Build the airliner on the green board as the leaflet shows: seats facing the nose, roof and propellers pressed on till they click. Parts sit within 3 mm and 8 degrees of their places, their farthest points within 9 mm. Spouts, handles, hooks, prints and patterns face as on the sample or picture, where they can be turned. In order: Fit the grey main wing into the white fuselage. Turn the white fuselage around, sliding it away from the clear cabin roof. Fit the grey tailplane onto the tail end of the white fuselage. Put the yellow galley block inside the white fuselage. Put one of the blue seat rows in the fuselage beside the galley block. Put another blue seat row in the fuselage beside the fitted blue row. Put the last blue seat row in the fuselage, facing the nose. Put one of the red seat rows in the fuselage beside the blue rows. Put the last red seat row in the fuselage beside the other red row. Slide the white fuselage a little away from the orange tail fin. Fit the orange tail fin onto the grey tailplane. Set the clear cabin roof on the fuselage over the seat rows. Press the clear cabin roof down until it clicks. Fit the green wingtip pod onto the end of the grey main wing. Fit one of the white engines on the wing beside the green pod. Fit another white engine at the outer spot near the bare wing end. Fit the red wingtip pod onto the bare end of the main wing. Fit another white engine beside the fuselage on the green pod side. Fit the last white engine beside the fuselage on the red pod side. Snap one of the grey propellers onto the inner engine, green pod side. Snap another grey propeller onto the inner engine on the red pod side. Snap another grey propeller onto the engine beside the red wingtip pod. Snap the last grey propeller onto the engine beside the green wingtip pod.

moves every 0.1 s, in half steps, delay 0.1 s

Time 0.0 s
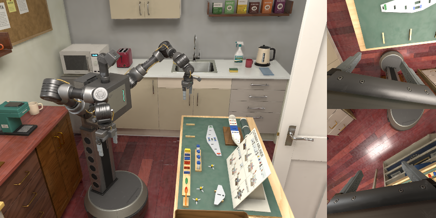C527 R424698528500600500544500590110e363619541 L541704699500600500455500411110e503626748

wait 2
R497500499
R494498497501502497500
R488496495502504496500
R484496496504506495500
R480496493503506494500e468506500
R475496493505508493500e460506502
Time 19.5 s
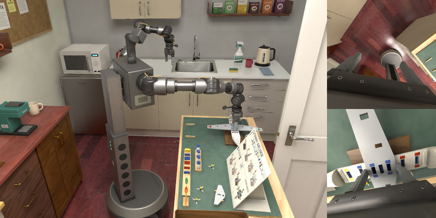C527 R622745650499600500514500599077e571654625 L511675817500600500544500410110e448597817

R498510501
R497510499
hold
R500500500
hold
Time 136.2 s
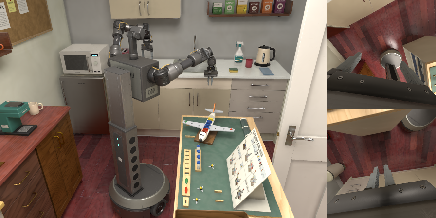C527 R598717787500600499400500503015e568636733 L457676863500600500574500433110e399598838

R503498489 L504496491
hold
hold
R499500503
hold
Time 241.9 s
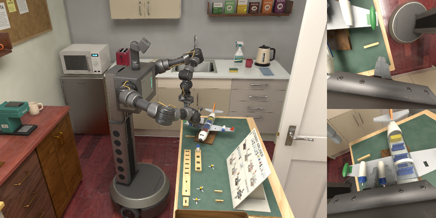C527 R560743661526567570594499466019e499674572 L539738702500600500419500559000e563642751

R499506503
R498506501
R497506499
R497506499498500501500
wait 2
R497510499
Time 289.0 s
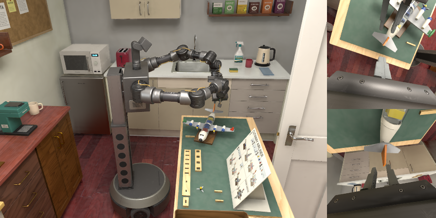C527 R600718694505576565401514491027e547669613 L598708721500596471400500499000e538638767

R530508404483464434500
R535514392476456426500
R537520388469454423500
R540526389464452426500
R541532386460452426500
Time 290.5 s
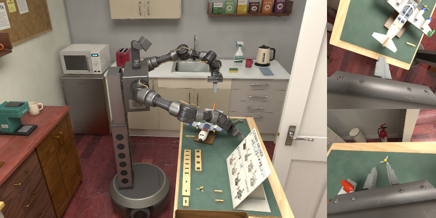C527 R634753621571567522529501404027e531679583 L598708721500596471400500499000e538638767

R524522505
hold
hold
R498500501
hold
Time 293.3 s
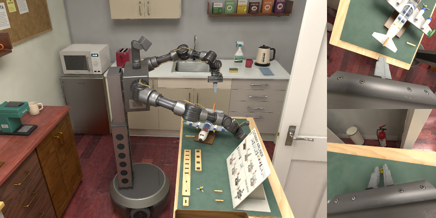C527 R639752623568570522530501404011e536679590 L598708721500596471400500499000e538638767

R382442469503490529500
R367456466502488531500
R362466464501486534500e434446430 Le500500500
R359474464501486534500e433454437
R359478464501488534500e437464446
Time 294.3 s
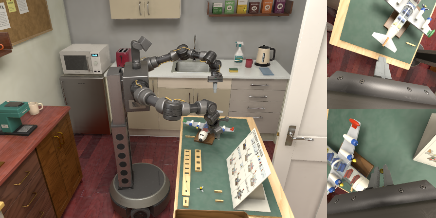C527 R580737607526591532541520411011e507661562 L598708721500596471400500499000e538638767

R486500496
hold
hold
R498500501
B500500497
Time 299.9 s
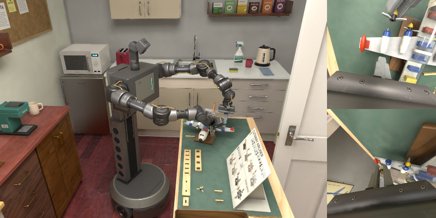C527 R597735632563562547423556530011e492685590 L606740656494599485407500537000e573655715

R499500498
hold
R501506497 L502506499
R501518497500502500500 L501516497
R499530498 L498526497503500501500
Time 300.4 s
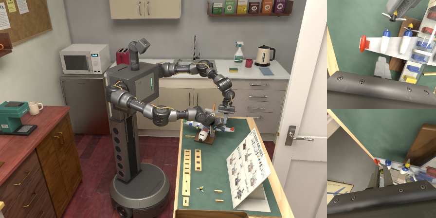C527 R597736632563562547423556530011e492686591 L606740656494599485407500537000e573656715

R500538500 L497530495
R501540502 L499524494
R502536503498502501500 L500512496
R501526506
hold
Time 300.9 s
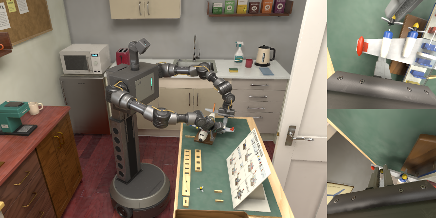C527 R598745632563562546423556531011e492691593 L606746655494599486407499537000e573659712

hold
hold
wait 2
R499498498
hold
hold
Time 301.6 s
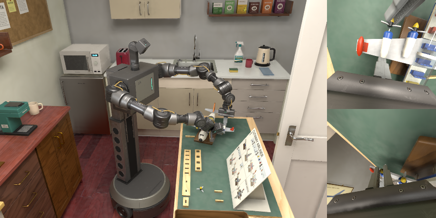C527 R598746632563562546423556531011e492691593 L606746655494599486407500537000e573659712

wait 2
R498500501502498499500
R499500503 L499500498
R501500506
R503500510
R504500511
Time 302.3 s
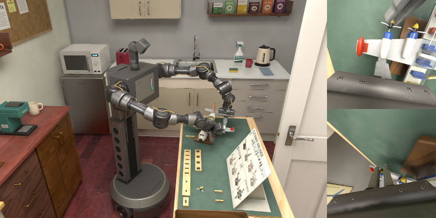C527 R598746633563562547423556530011e492691594 L606746655494599486407500537000e573659712

R504500511
R504498511
R502498508
hold
hold
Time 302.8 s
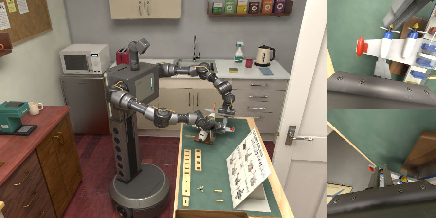C527 R599746635563562547423556530011e493691595 L606746655494599486407500537000e573659712

R501500509502498499500 L497498495498500501500
R502500515 L495498491497500502500
R505498520503498498500 L492498486496502500500
R505498525503496498500 L491498480494502501500
R505498529 L489496476
R506498534505494497500 L487496473492504502500
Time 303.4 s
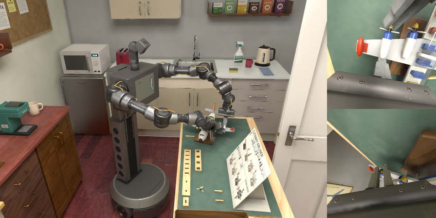C527 R599746635563562547423556530011e493691595 L606746655494599486407500536000e573659712

R507498535 L486496471492504502500
hold
hold
hold
R503498526504496500500 L489498481493504504500e500496500
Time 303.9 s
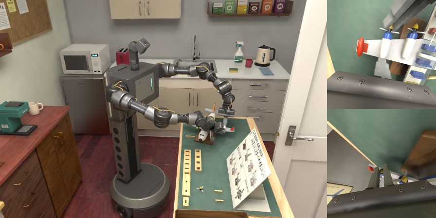C527 R599746635563561547423556531011e493691595 L606745655495599486407500536000e573659712

R500498516 L493498488495502503500e501496502
R500498507502498499500 L497500495497502502500e502498503
R499500498500500500500 L499502503498500501500e501498506
R499500498e497496495 L501502506e504500507
R498500497 L502500508
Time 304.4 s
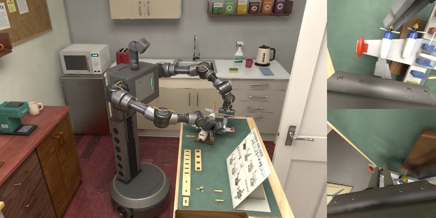C527 R599746635563561547423556531011e493691595 L606746655494599486407500537000e572658712

hold
L499500503500500500500
hold
hold
R500500500500500500515 L500482500
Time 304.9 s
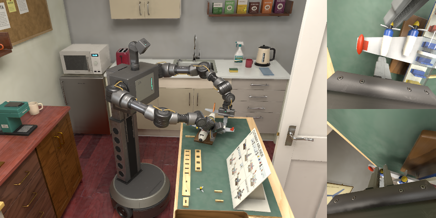C527 R599746635563562547423556531011e493690595 L606746656494599486407499537000e573658713

R497498499 L498460501
R489488493 L485436506
R475476480497500499500 L464426514
R456466461493500500500 L432426526
R441462442486500499500 L404438537e512446585
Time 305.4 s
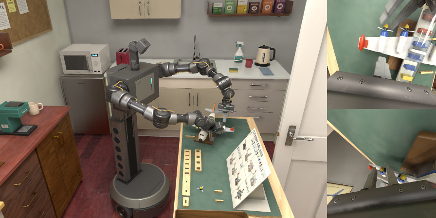C527 R596743632563562546423556530026e489689588 L602733658494599486407500537000e574648722

R431470417471502498500 L388454546e511458586
R428482399457502497500 L380468548e508470581
R424496385447502501500 L377482550e506484566
R426500381444500503500 L377496550e505492553
R430506379442500504500 L380512548e505502536
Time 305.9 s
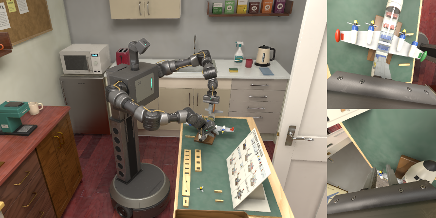C527 R578738609564573524424564512026e474678569 L574724669495599485407501537000e576641740

R432510378440498507500 L387528544e506512522
R433512377440498512500 L410550536e509530504
R435514376439498514500 L439564526e511538496
R437518375439498519500 L469564514
R436520373440500521500e489470493 L489554504
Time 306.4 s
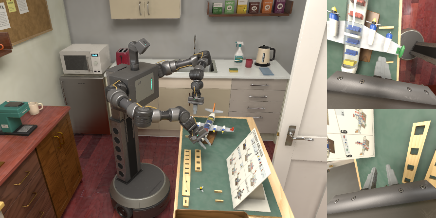C527 R561740579558580485419555479026e466669563 L552734678494599485407500537000e578647741

R439520374442500524500 L497532499
R440522376443500526500
R444526375447500528500
R449530375450500529500
R461536381458502527500e519514512
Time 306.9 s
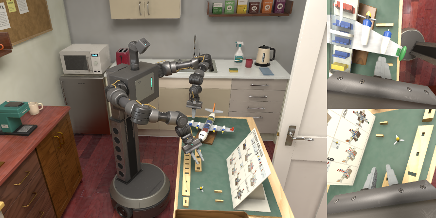C527 R546746547542574448411521459026e466667562 L551740678494599486407500537000e578650740

R474540395466502522500
R493536423478502515500
R503530454
R509520479
hold
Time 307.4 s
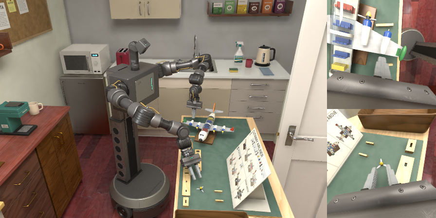C527 R542754527531567433409500458026e469672565 L551740678494599486407499537000e578650740

hold
hold
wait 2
R505510493
R512520484498498501500
R515530475
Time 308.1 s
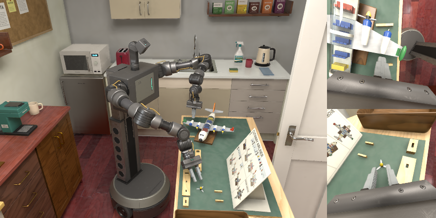C527 R543756526531567433409500458026e470674566 L551739678494599486407500537000e578650740

R515532470
R513526474
R510520481
hold
R501502497
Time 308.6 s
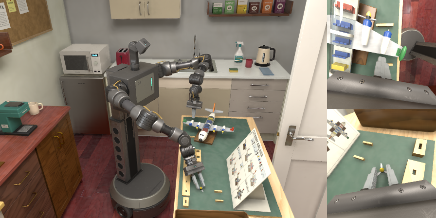C527 R546762520532567433410499457026e473679568 L551740678494599486407499537000e578650740

hold
R500500500500500500474
R500500500
hold
hold
hold
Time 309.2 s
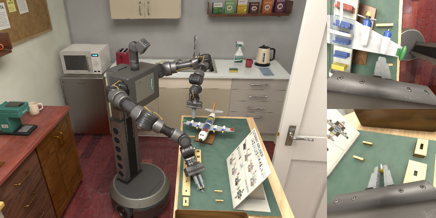C527 R546763520532567433410499457011e473679568 L551740678494599486407499537000e578650740

hold
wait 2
R500482500
R500462507503500498500
R497442532513502495500
R497436562523504491500
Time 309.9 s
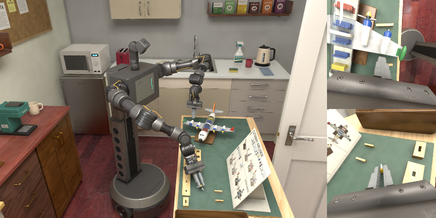C527 R546756522533568435410502457011e471674566 L551740678494599486407499537000e578650740

R497436594535506489500
R495442619546508487500e476448482
R494450633551510489500
R494456637552512491500
R493460640553514492500
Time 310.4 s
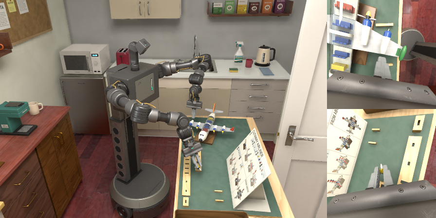C527 R545742550537584460408526469011e464663562 L551740678494599486407499537000e578650740

R493464640554514494500
R493468643556514497500
R494470645557514499500e504494502
R493472647557516502500e507496505
R492472650556516505500
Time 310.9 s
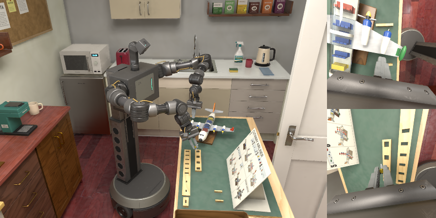C527 R543734589537593500407537500011e464661562 L551739678494599486407499537000e578650740

R492476650557516506500
R492478650556514509500
R491482648555514512500
R493484647555514515500
R492490650554514517500
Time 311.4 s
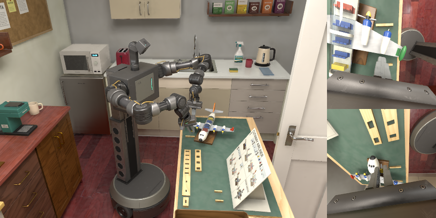C527 R542729622532588535406525524011e469668564 L551740678494599486407499537000e578650740

R495496646551512517500
R495508635547510517500e528558525
R497520615539508515500e525562527
R500532576525504511500e518556524
R502536543e513540518
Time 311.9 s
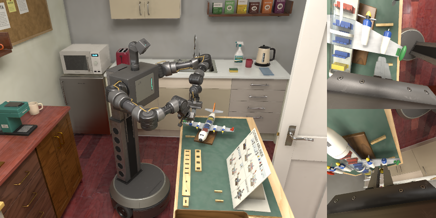C527 R541733652525575561407501536011e475682571 L551739678494599486407499537000e578650740

R503526517
hold
hold
hold
R497512499 L500512500499502498500
R498526501 L499522498
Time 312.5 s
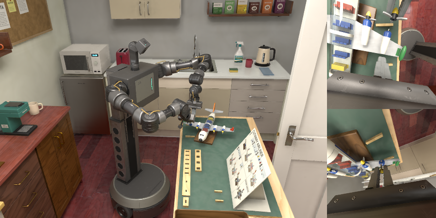C527 R541735653525575562407501536011e476685572 L551740678494599486407500537000e579651740

R500536500502502499500 L498530497
R500538500 L497528495
R499538503500502500500 L497518495
R500532507
R501518506
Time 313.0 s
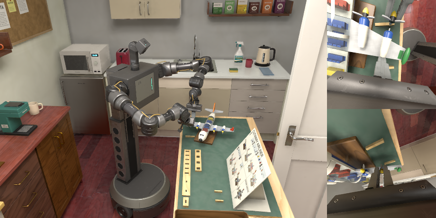C527 R541744654525574562407501537011e475691573 L551746677494599485407500537000e579655738

hold
hold
hold
R499500503
R501500506
R503500510 L500500500
